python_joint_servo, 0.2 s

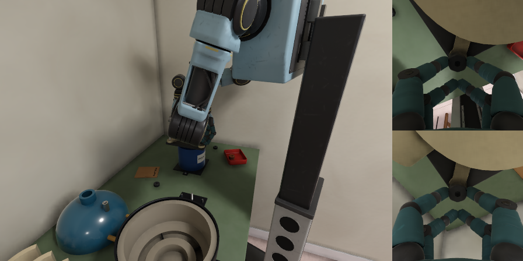R joints 41 12 -49 62 36 -86 -43, 526 -119 199, 0 0 -100, 22 98 0, 20, tips 19 -18 131, 19 19 131, -19 6 127, -19 -6 127. L joints 15 11 -62 102 18 -99 141, 296 -9 198, 0 0 -100, -23 -97 0, 20, tips 19 18 131, 19 -18 131, -19 -6 127, -19 7 127. Torso joints 929. Base. Camera -152 631 594, 56 -73 -40, -80 -61 -1
right.servo_j([0.716, 0.203, -0.852, 1.077, 0.632, -1.497, -0.759])
right.gripper.move(0.020)
right.move_thumb(0.019, -0.018, 0.131)
right.move_index(0.019, 0.019, 0.131)
right.move_middle(-0.019, 0.006, 0.127)
right.move_ring(-0.019, -0.006, 0.127)
left.servo_j([0.261, 0.185, -1.087, 1.780, 0.321, -1.731, 2.466])
left.gripper.move(0.020)
left.move_thumb(0.019, 0.018, 0.131)
left.move_index(0.019, -0.018, 0.131)
left.move_middle(-0.019, -0.006, 0.127)
left.move_ring(-0.019, 0.007, 0.127)
torso.move(0.929)
base.move(0.000, 0.000, 0.000)

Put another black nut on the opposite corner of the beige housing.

right.servo_j([0.679, 0.196, -0.791, 1.094, 0.582, -1.516, -0.470])
right.gripper.move(0.005)
right.move_thumb(0.019, -0.009, 0.128)
right.move_index(0.019, 0.004, 0.126)
right.move_middle(-0.019, 0.003, 0.126)
right.move_ring(-0.019, -0.003, 0.126)
left.servo_j([0.325, 0.231, -1.143, 1.782, 0.395, -1.702, 2.204])
left.gripper.move(0.006)
left.move_thumb(0.019, 0.009, 0.128)
left.move_index(0.021, -0.004, 0.125)
left.move_middle(-0.019, -0.001, 0.124)
left.move_ring(-0.019, 0.002, 0.125)
